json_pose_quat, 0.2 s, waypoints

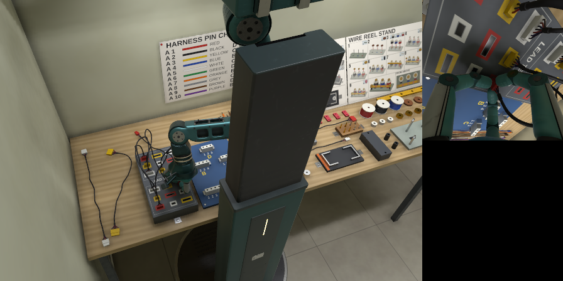R 121 181 831, 23 5 -97, 97 0 23, 10, tips 0 -11 137, 13 7 138, -13 8 138. Base. Camera -630 386 1924, 61 -26 -75, -38 -93 2
{"arm": {"position": [0.121, 0.181, 0.831], "rotation": [0.064, 0.701, 0.703, 0.102], "gripper": 0.010, "thumb": [0.000, -0.011, 0.137], "index": [0.013, 0.007, 0.138], "middle": [-0.013, 0.008, 0.138]}, "base": [0.000, 0.000, 0.000]}

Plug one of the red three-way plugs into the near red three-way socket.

{"arm": {"position": [0.118, 0.183, 0.828], "rotation": [0.062, 0.701, 0.704, 0.099], "gripper": 0.000, "index": [-0.009, -0.006, 0.119], "middle": [0.011, -0.006, 0.116]}}
